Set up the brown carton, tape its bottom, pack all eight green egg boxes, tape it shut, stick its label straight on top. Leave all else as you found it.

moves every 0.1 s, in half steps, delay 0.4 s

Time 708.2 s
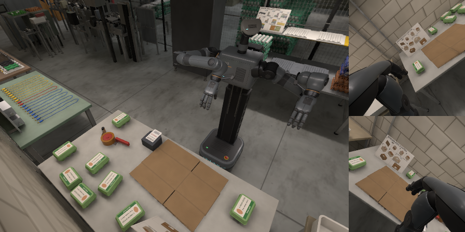C543 R553683469500600500440500420096t517487622i529606623m506607625r482607621e504646553 L658678426500600499560501580096t517513622i529394623m506393625r482393621e719689494

B555499489
B555499491
B548499492
B538499493
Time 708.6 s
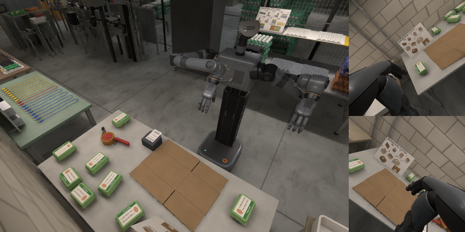C543 R546682458500600500441500419096t517487622i529606623m506607625r482607621e498646542 L652678416500600499559501581096t517513622i529394623m506393625r482393621e714689487

B524499494
hold
hold
hold
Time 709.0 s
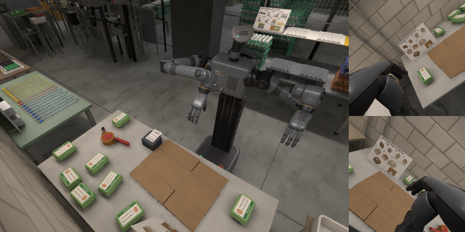C543 R531683439501600501441501419096t517487622i529606623m506607625r482607621e485646525 L636679396500600500560500580096t517513622i529394623m506393625r482393621e699689467

hold
hold
hold
hold
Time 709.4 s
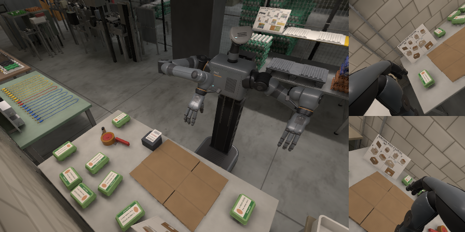C543 R528683438501600500440501420096t517487622i529606623m506607625r482607621e481646522 L632678393500600500561500579096t517513622i529394623m506393625r482393621e694689461

hold
hold
hold
B500500500
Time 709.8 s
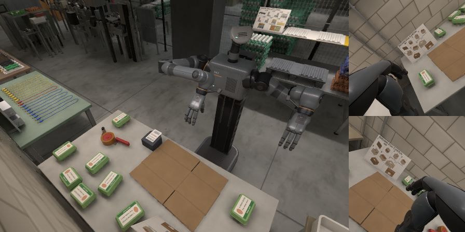C543 R528683437500600501440501420096t517487622i529606623m506607625r482607621e481646521 L633679393500600500561500580096t517513622i529394623m506393625r482393621e695689461

R505504496499500494500
R518508496498502486500
R535510494496504472500e498514499
R552512491494508458500e497518500
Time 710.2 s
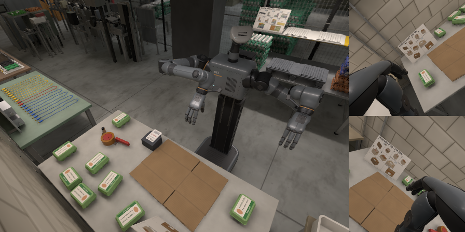C543 R528683438500600500440500420096t517487622i529606623m506607625r482607621e481646521 L634678394500600499560500580096t517513622i529394623m506393625r482393621e695689461

R567512488492512444500e497534498
R579506485493516430500e496544499
R588492484496522416500e496544505
R590474480499530402500e495552506
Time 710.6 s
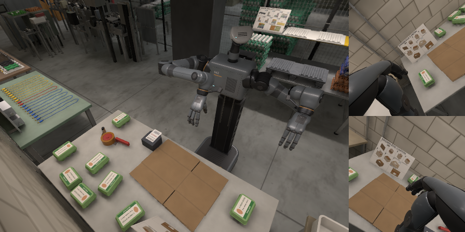C543 R534684436516599498439508421096t517487622i529606623m506607625r482607621e481648521 L633678393500600499561500580096t517513622i529394623m506393625r482393621e695689461

R585452477506538389500e497564508
R569428472515544378500e500570510
R539412465523548367500e501572516
R503404457532552359500e504574518
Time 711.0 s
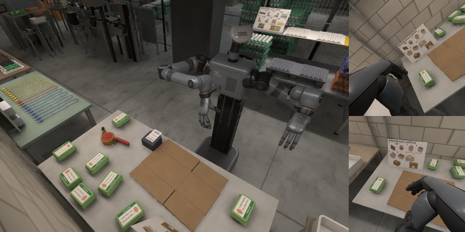C543 R554684433564576490441540430096t517487622i529606623m506607625r482607621e480656521 L633679393500600499561500580096t517513622i529394623m506393625r482393621e695689462

R458404446541554350500e507582523
R417414437548554343500e513580522
R377442434554552340500e518582526
R347478437556548337500e522582527
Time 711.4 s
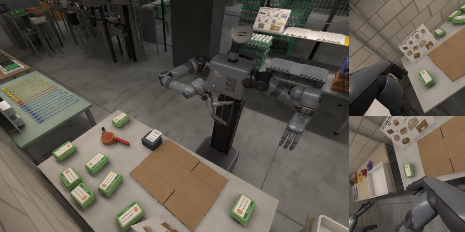C543 R568665425594500465484588455096t517487622i529606623m506607625r482607621e480669522 L634679393500600499561500580096t517513622i529394623m506393625r482393621e695689462

R328522445554544335500
R323564456552542339500
R326602468548542341500
R341634485542542346500
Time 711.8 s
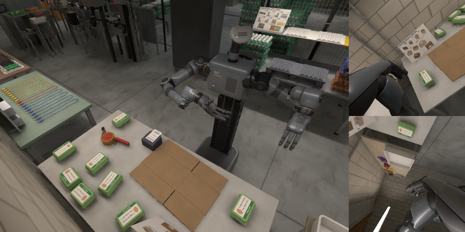C543 R545647410530444423571567479096t517487622i529606623m506607625r482607621e482686527 L633678393500600499561500580096t517513622i529394623m506393625r482393621e695689461

R362658503537544355500e540564530
R387668520533546364500e535552529
R411672531529546376500e534546528
R434666540523546390500e533542525
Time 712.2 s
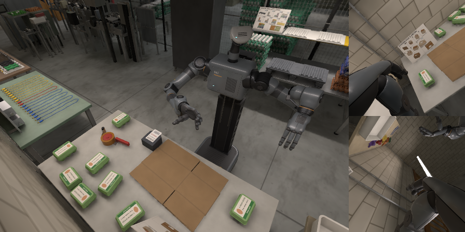C543 R506665400456493410587471460096t517487622i529606623m506607625r482607621e487700533 L633678393500600499561500580096t517513622i529394623m506393625r482393621e695689461

R455654546522544404500e532536524
R474634548519540419500e527530521
R486610545517536435500e522522517
R494588538515530451500e519516512
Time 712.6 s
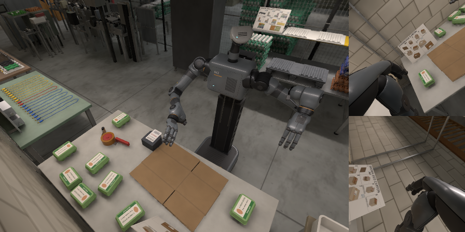C543 R483703405458561433514432428096t517487622i529606623m506607625r482607621e495712539 L633679393500600499561500580096t517513622i529394623m506393625r482393621e695689461

R497564528512522464500e514510508
R500540517507514478500e509508504
R500514507
R500502503
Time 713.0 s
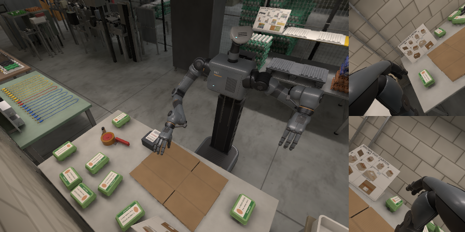C543 R479731415484587452457451424096t517487622i529606623m506607625r482607621e501719545 L633678393500600499561500580096t517513622i529394623m506393625r482393621e695689461

hold
R500500500
Rt500501500i500499500m500499500r500499500 L500500500t500499500i500501500m500501500r500501500
R501502498503498500500t500506502i499494501m500493500r501493500 L500514493502494501500t500494502i499506501m500507500r501507500
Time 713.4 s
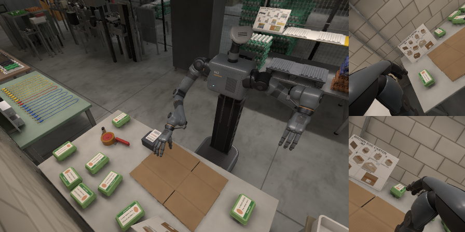C543 R479739419493590457445461427096t517487622i529606623m506607625r482607621e503721546 L633679393500600499561500580096t517513622i529394623m506393625r482393621e695689461

R501506498506496499500t500511502i499489501m500488500r501488500 L500532480505486504500t500489502i499511501m500512500r501512500
R502506497507496500500t500515501i499486501m500488500r501488500 L501558473510478507500t500485501i499514501m500512500r501512500
R502506497506496502500t500513500i499487500m500488500r501488500 L502582474511472508500t500487500i499512500m500512500r501512500
R504508498508494503500t500509499i499488500m500488500r501488500 L501598486511468508500t500491499i499511500m500512500r501512500
R505510496509494502500t500510500i499491500m500488500r501489500 L497604500511468506500i500504500m500505500r500505500
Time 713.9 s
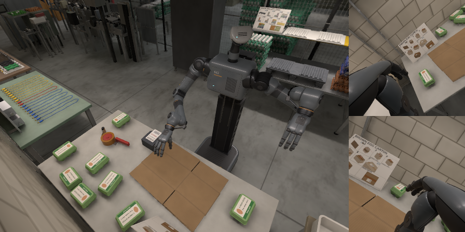C543 R479739419493591458446462425095t517490623i529602624m506603625r482602621e503720546 L633681392499600500558500582095t517510623i529398624m506397625r482398621e695690462

R505508496510492500500i500497500m500498500 L490606513508470503500t500495500i500504500m500505500r500505500
R505508496512490501500t500502500m500499500r500499500 L483604522506474502500t500494500m500501500
R505512496510490503500t500502500i500498500m500499500r500499500 L477602530507478500500t500499500i500501500r500501500
R506510495510490503500t500510499i499493499m500495499r500499500 L472598537506482499500t500498500i500501500m500501500r500501500
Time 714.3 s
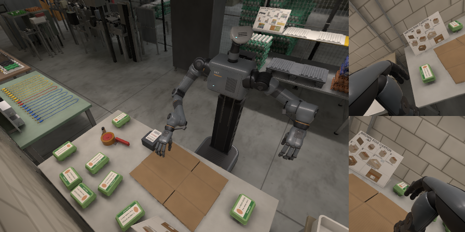C543 R480741418493593463449465421063t517506623i527585625m506587625r484586621e501719545 L633699388492599508540495592064t517494623i527414625m506413625r484413621e695695466

R506510495512490501500t500502500i500498500m500497500 L465594539504484498500t500501500m500502500
R508508493512490501500 L457590540502486497500e496516522
R506510495510490500500 L451588541501490496500m500501500
R505510494509488502500 L444584541501492496500
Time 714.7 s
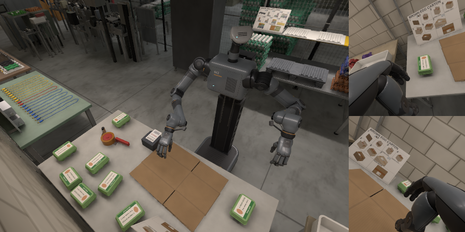C543 R481744418494595470455471415055t517511624i527582625m506584625r484582621e499716542 L629721393489599512522490597058t517490623i527416625m506415625r484416621e695701476

R506510495509488502500 L437578540498494496500
R506508495509488502500t500499500 L433572539495496496500
R506510495510488500500 L425568539495498496500
R506510495510488500500 L419564537495500496500
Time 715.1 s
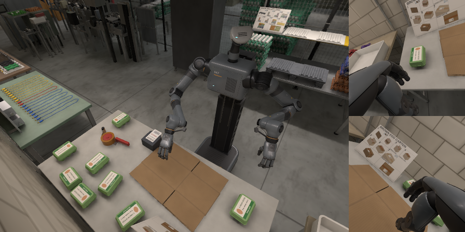C543 R483746416495597478462478410051t517513624i527581625m506581625r484582621e496714539 L619740402490599513512488599057t517490623i527417625m506416625r484416621e693705481

R506510495507488500500 L416558534494500498500
R506510495507488500500 L412554534494502498500
R506510495507488500500 L407548533493506500500
R506512495506486499500 L406542532493508500500e439534484
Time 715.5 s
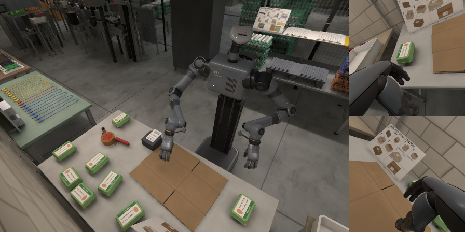C543 R484748415496599485472485405052t517513624i527581625m506581625r484581621e494710536 L601757411492599509509491599057t517490623i527417625m506416625r484416621e684715480

R506512495506486499500 L404536530492508501500e436530484
R505514496507488500500 L404532528490508503500e434528488
R505514496507488500500 L401528528489510502500e433526489
R505516496506486499500 L398524528488512503500e430522490
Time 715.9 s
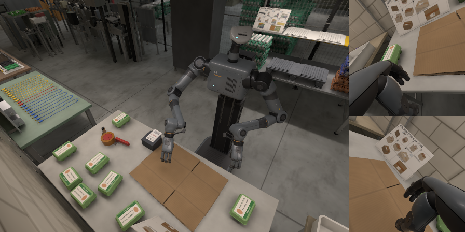C543 R486751414497599490482489402052t517512624i527581625m506581625r484581621e493708533 L581768418494600505512496599057t517490623i527417625m506416625r484416621e671724477

R505516496504486498500 L397518530488514506500e432516491
R505516496504486498500 L400512529488516506500
R505518496506486499500 L400508532488518506500
R504522498506486499500 L402504536487520508500
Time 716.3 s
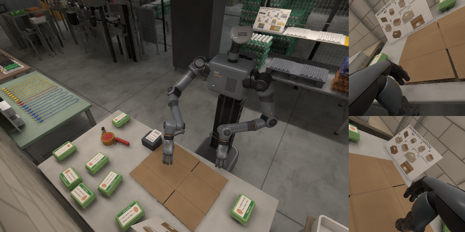C543 R487754414497600494490494401052t517512624i527581625m506581625r484581621e493706531 L562774423493600498518503598057t517490623i527417625m506416625r484416621e659729474

R501522498503486500500 L403498542486520509500
R501524498503486500500 L407492547486522512500e450500493
R501522498503486500500 L413486555485526514500e462498491
R501520498501488498500 L422482564484528515500e468498496
